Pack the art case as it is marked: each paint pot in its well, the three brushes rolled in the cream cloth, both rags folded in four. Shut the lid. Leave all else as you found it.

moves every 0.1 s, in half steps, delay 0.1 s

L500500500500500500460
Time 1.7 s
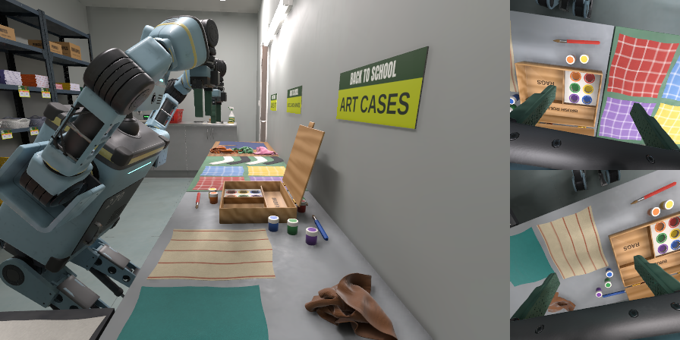C513 R463508448500600500504500600110e434490387 L460518537500600500504500600110e404485585

L499508499500502500460
L499518496500504500460
L499536493500506500460
L497556489500510500472
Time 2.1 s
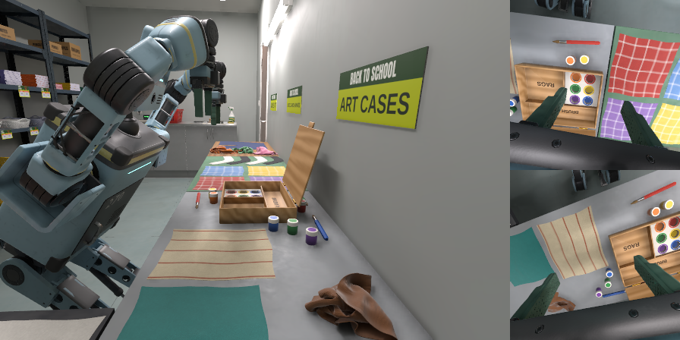C513 R463508448500600500504500600110e434490387 L460521536501600500506500600073e404485585

L494568486500512500500
L494574486500514500500
L494576486500514500500
L496576484500514500500
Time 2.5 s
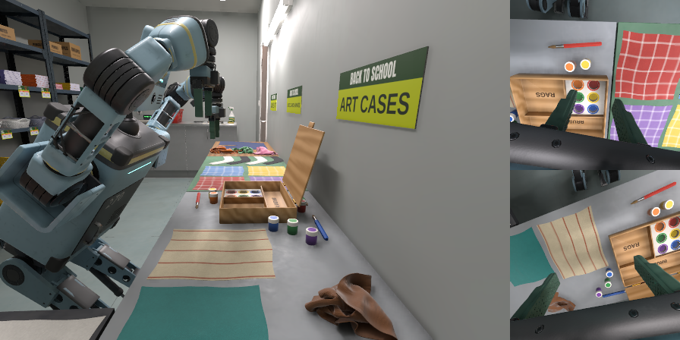C513 R463508448500600500504500600110e434490387 L459536533500600500516500599052e405489589

L496576484500514500500
L496576484500514500500
L494574483499514501500
L493576485499514501500
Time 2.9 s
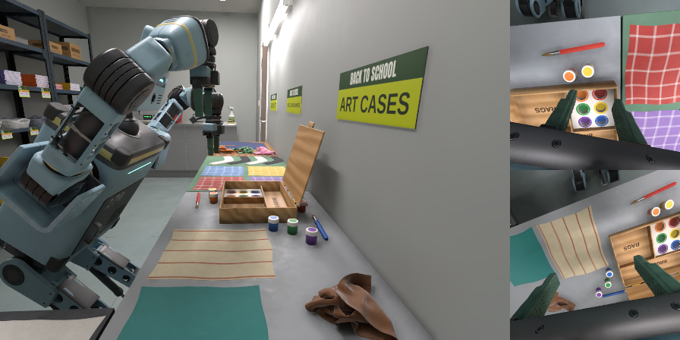C513 R463508448500600500504500600110e434490387 L458553529500600500527500596052e410492590

L494574486500512500500
L494570486500512500500
L496556487500510500500
L499538493500508500500
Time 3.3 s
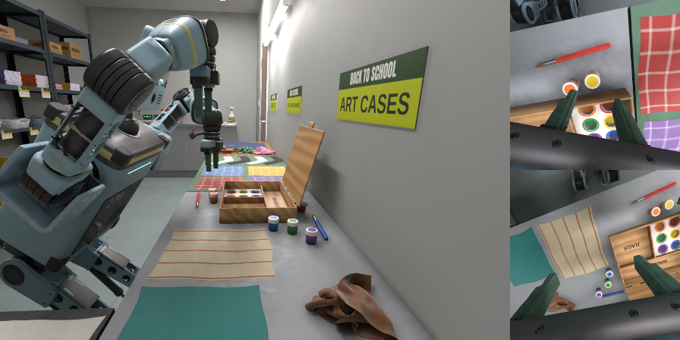C513 R463508448500600500504500600110e434490387 L456569526500600500536500593052e415495589

L499520496
L499508499
hold
hold
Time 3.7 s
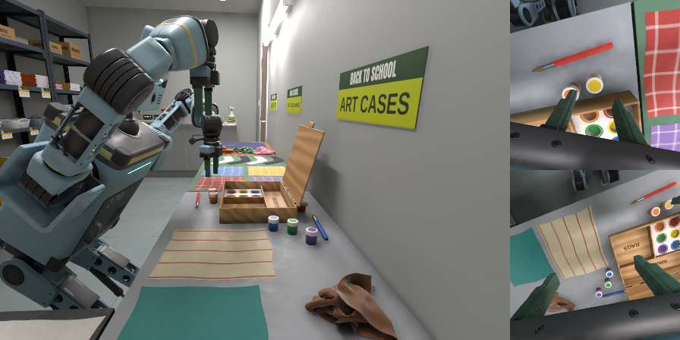C513 R463508448500600500504500600110e434490387 L456573525500600500538500592052e418496588

L501510499499500499495e507510504
L501524499
L501542499
L501556499
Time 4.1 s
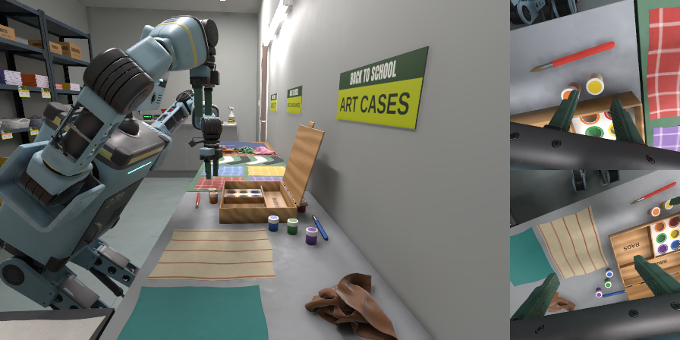C513 R463508448500600500504500600110e433490387 L457577525500600500538500592047e419497589

L501556499
L500550500
L500542500
L500534500
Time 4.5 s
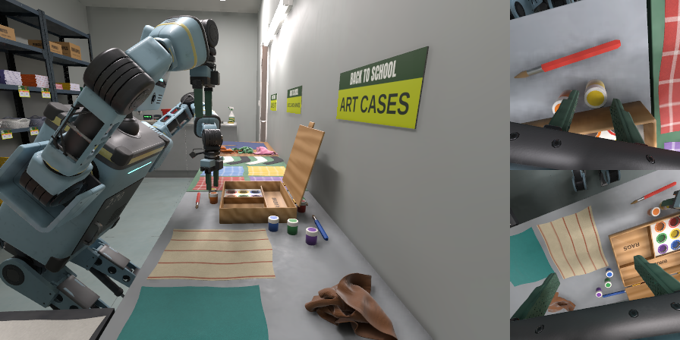C513 R463508448500600500504500600110e434490387 L457589525500600500538500592047e425500587

L503524500
L500516500
hold
hold
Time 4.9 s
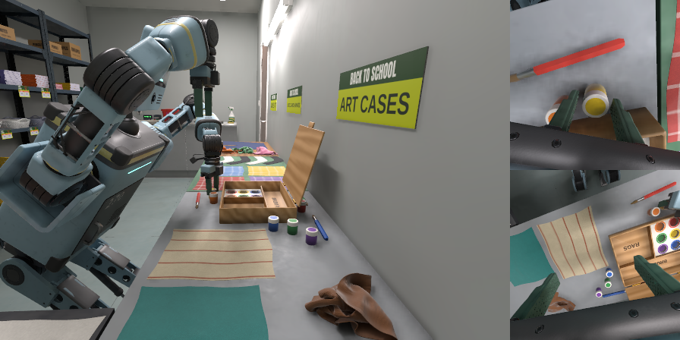C513 R463508448500600500504500600110e434490387 L457594525500600500538500592047e428501586

hold
L500500500500500500497
hold
L500500500500500500497
L500500500500500500497
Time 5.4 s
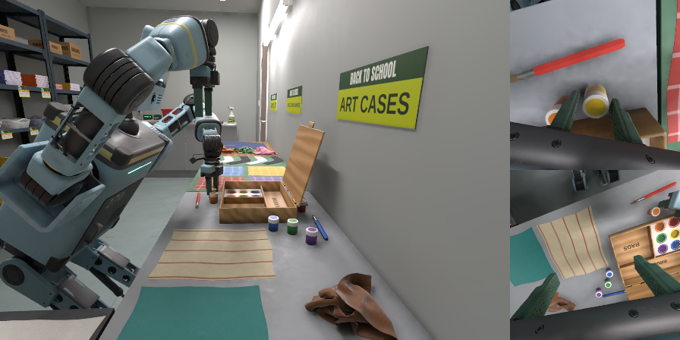C513 R463508448500600500504500600110e434490387 L457594525500600500538500592042e428501586

L500500500500500500497
L500500500500500500497
L500500500500500500497
L500500500500500500497
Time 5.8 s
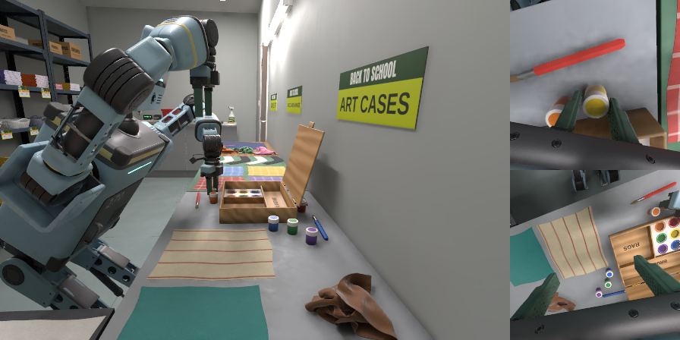C513 R463508448500600500504500600110e434490387 L457594525500600500538500592036e428501586

L500500500500500500497
L500500500500500500497
L500500500500500500497
L500500500500500500497
L500500500500500500497
hold
L500500500500500500497
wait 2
L500488500
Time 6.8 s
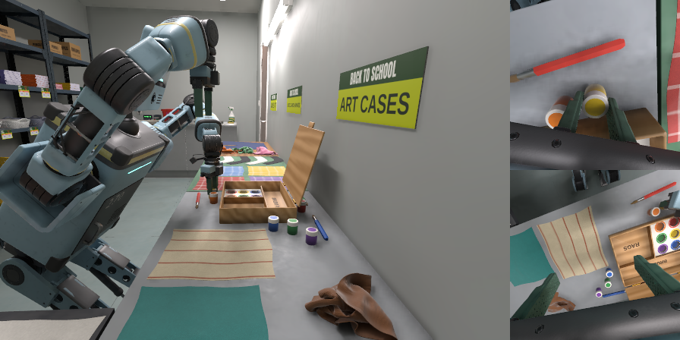C513 R463508448500600500504500600110e434490387 L457594525500600500538500592034e428501586

L500472500
L500450500
L501436501
L507432501
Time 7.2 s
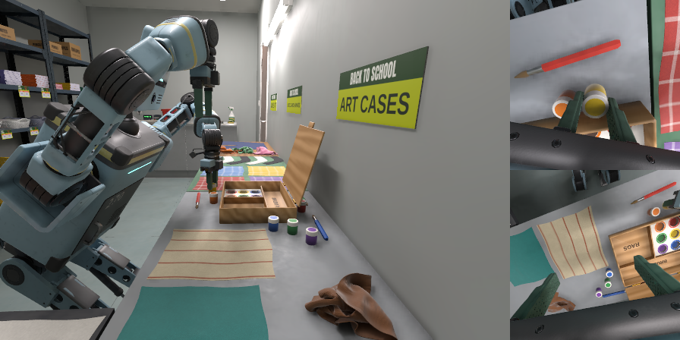C513 R463508448500600500504500600110e434490387 L457586525500600500538500592034e424499587

L514438505
L535454509
L555474515
L570490518
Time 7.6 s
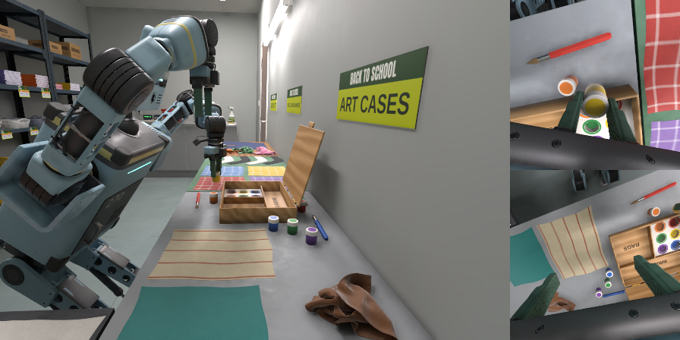C513 R463508448500600500504500600110e434490387 L462574527500600500538500592034e420497588

L575498520
L577500522
L575502520
L570510518e537524488
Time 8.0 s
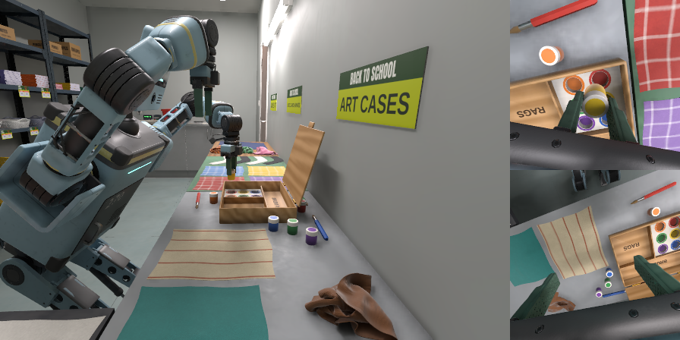C513 R463508448500600500504500600110e434490387 L479573531500600500538500592034e426499586

L558520515e535536498
L538538509e530536501
L520552505
L506546503
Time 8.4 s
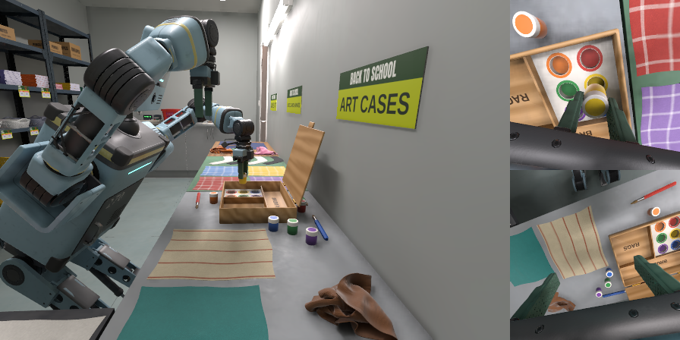C513 R463509448500600500504500600110e434490387 L490580534500600500538500592034e433505584

L501532501
L500516500
hold
hold
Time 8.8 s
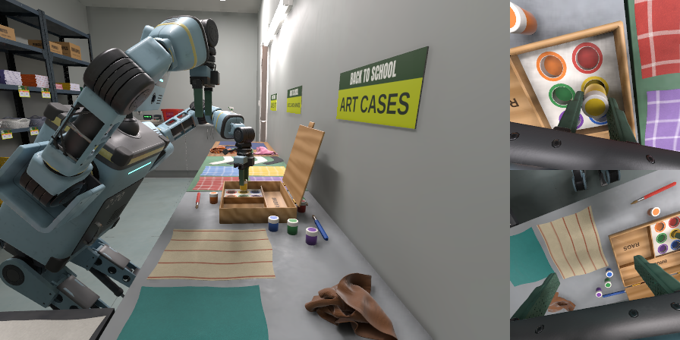C513 R463508448500600500504500600110e433490387 L490586534500600500538500592034e435508584

hold
L500502500
L500506500
L499508499
L499510499
L500510500
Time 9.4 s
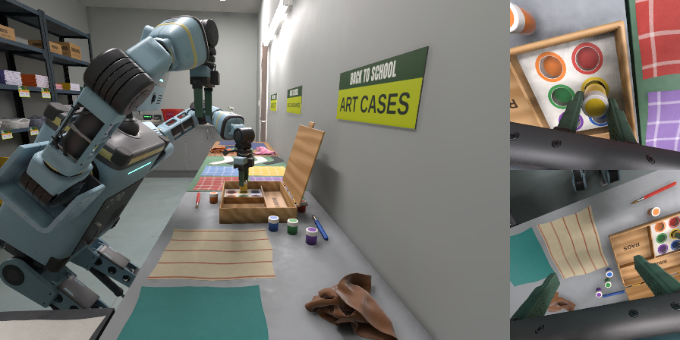C513 R463508448500600500504500600110e434490387 L490587534500600500538500592034e436508584

L500510500
L500510500
L500508500
L500508500
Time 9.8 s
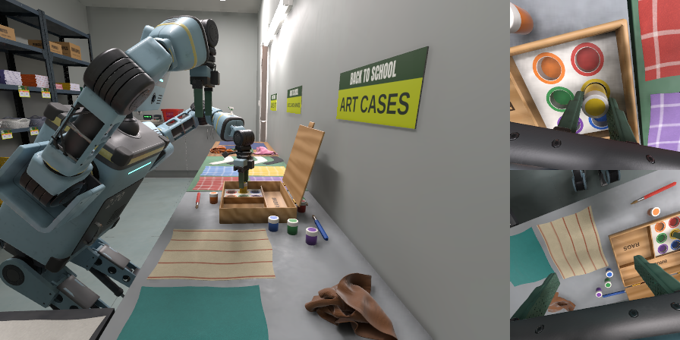C513 R463508448500600500504500600110e434490387 L490589534500600500538500592034e436509584

L500508500
L500508500
L500508500
L500508500
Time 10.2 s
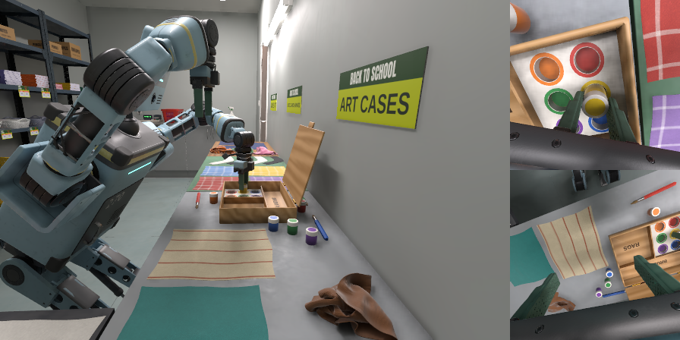C513 R463508448500600500504500600110e434490387 L490591534500600500538500592034e437510584

L500508500
L500508500
L500508500
L500500500
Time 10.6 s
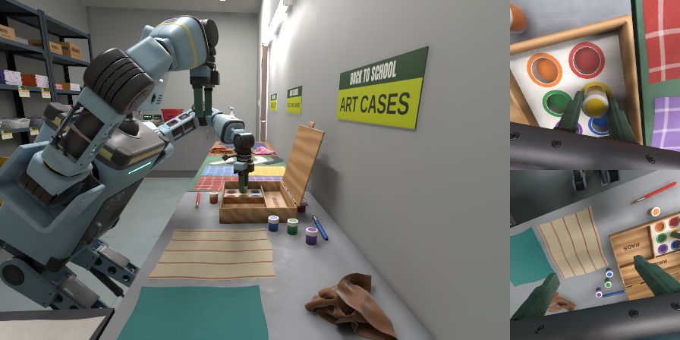C513 R463508448500600500504500600110e434490387 L490592534500600500538500592034e437510584

hold
hold
hold
hold
hold
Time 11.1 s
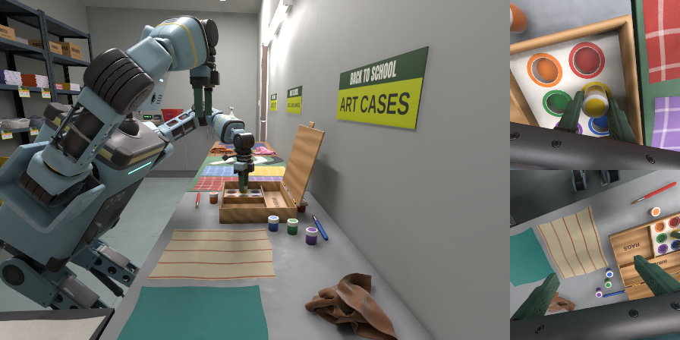C513 R463508448500600500504500600110e434490387 L490592534500600500538500592034e437510584

L500500500500500500514
hold
hold
hold
hold
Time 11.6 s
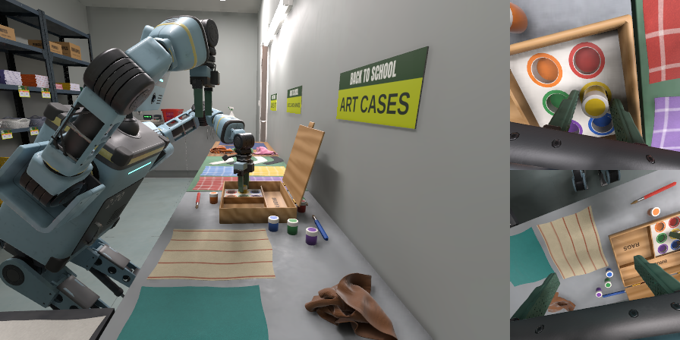C513 R463508448500600500504500600110e434490387 L490592534500600500538500592048e437510584

hold
L500488500
L500472500
L496454499
L491444494500498500500
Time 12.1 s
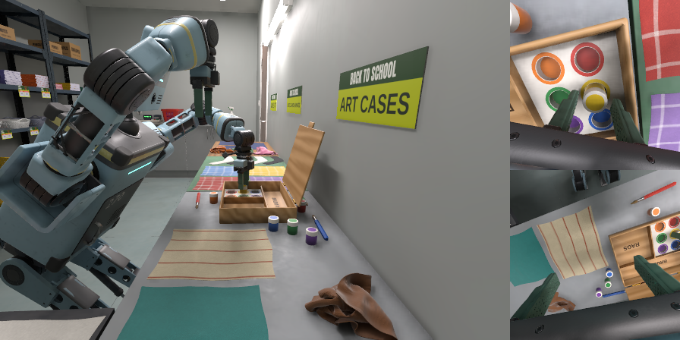C513 R463508448500600500504500600110e434490387 L490588534500600500538500592048e436509584

L479448485500492500500
L464464474501484501500
L449482464501478501500e489482497
L439494457500474500500e493496504
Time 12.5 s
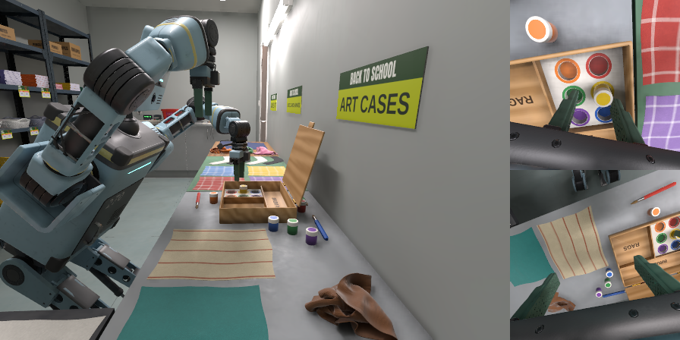C513 R463508448500600500504500600110e434490387 L484579530500600500530500595048e433504584

L433500454500472500500e494494500
L433502454500472500500e499492493
L434502453500472500500e503496491
L440506455500474500500e507494487
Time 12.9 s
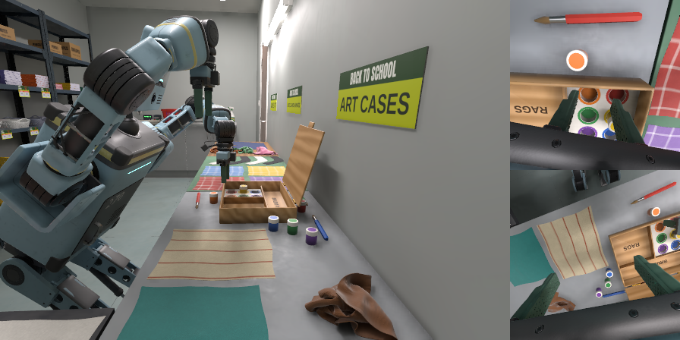C513 R463508448500600500504500600110e434490387 L469578519501600500509499600048e431502583

L452518467499480501500e513502487
L466530478499486501500e518514493
L481534487499492501500e521524498
L494528494e518524501
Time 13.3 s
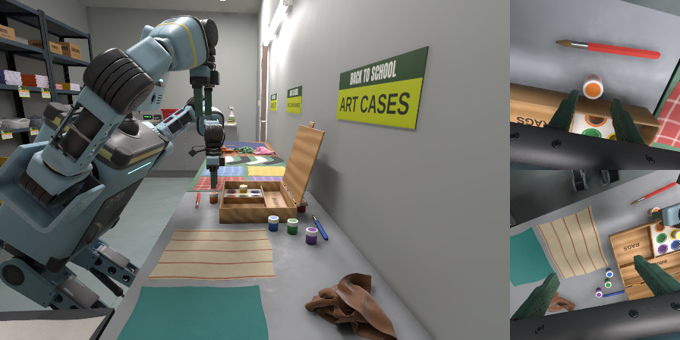C513 R463508448500600500504500600110e434490387 L460583512500600500496500600048e434502581

L500514500e509516503
L500504500500500500500
hold
L500500500
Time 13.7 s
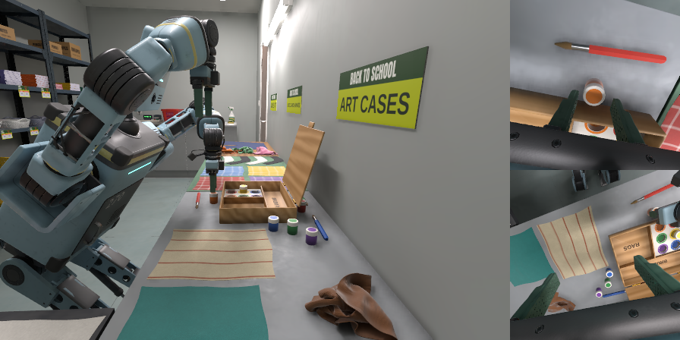C513 R463508448500600500504500600110e434490387 L459586512500600500495500600048e436506582

hold
L501504501
L501510501
L501518499
L500524497
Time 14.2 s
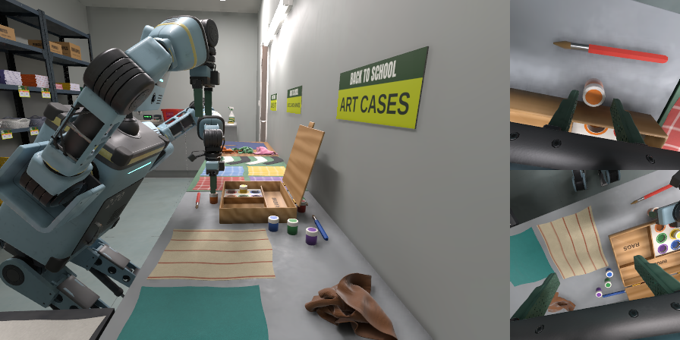C513 R463508448500600500504500600110e434490387 L460587512500600500495500600048e436506581

L499526499e511516500
L500524500500498500500e513522504
L500518500e511522506
L501512499e509518506
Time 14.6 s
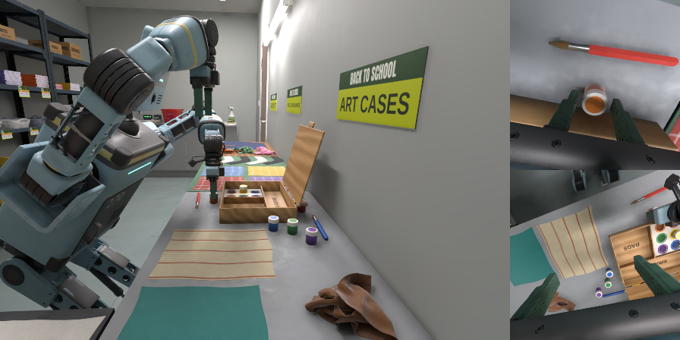C513 R463508448500600500504500600110e434490387 L460593512500600500494500600048e439509581

hold
hold
L500500500
hold
L500500500500500500497
